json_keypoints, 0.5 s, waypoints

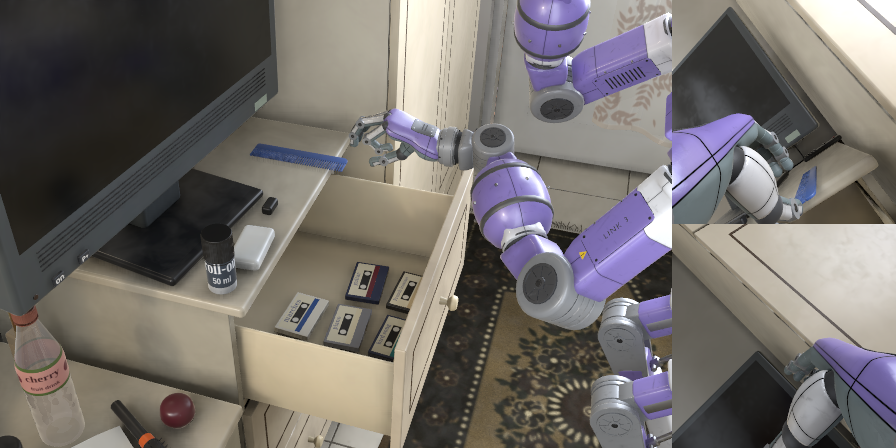R 564 -46 1195, 76 65 4, 61 -73 30, 96, tips 15 -12 123, 21 106 124, 4 106 125, -13 107 122. L 624 -6 819, 76 1 -64, -64 0 -77, 33, tips 15 -23 125, 24 -71 125, 6 -71 125, -10 -40 67. Camera 276 1162 1596, 26 -75 -61, -95 -32 -1
{"right": {"points": [472.8, -123.9, 1190.0, 528.1, -3.3, 1177.3, 599.2, -88.0, 1212.4], "thumb": [14.9, -12.0, 123.1], "index": [21.1, 105.6, 124.2], "middle": [3.9, 106.3, 125.3], "ring": [-12.6, 106.7, 121.6]}, "left": {"points": [532.4, -6.7, 896.8, 607.0, -5.8, 799.1, 641.4, -5.7, 839.9], "thumb": [15.1, -22.5, 124.7], "index": [23.6, -70.6, 125.3], "middle": [6.3, -71.2, 125.5], "ring": [-9.9, -40.3, 66.6]}}

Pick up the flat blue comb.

{"right": {"points": [472.7, -124.0, 1190.0, 528.1, -3.4, 1177.3, 599.1, -88.1, 1212.4]}, "left": {"points": [562.8, -1.5, 859.6, 642.9, -1.0, 766.6, 674.1, -0.9, 807.8], "thumb": [15.1, -24.6, 124.8], "middle": [6.3, -70.2, 125.5], "ring": [-9.7, -40.3, 66.3]}}
